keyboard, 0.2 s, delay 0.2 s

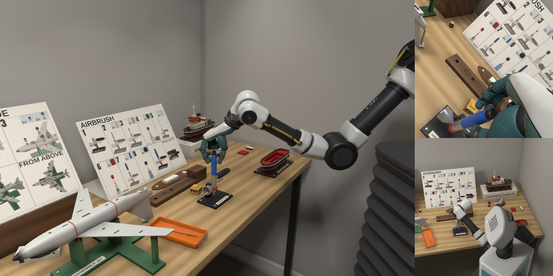R 23 382 940, 1 100 0, -94 0 34, 23, tips 15 28 124, 24 66 125, 6 66 125, -10 40 66, -21 39 59. Base. Camera 538, 0 31 95, 100 0 0

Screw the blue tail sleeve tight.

> q24 x1
